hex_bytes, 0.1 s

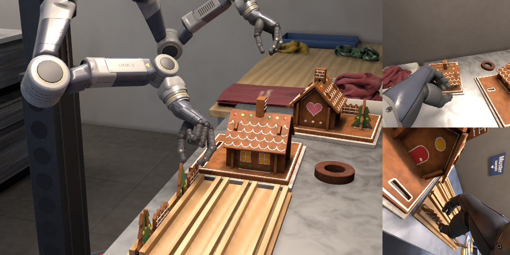R 4 476 1137, -17 85 -50, 94 0 -33, 29, tips 15 25 124, 24 69 126, 6 69 126, -10 40 66, -21 39 60. L 243 307 1639, -7 87 -49, -99 0 15, 12, tips 15 -33 124, 21 -60 125, 4 -61 125, -12 -61 121, -27 -63 109. Base. Camera 559, 0 33 94, 100 0 0

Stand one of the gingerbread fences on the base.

80F8078227F67F37F5B9C80181C8077F97D48068007D47FD800800800800800800800800800800800800DEB800800800800800800800800800800800800800800800800800800
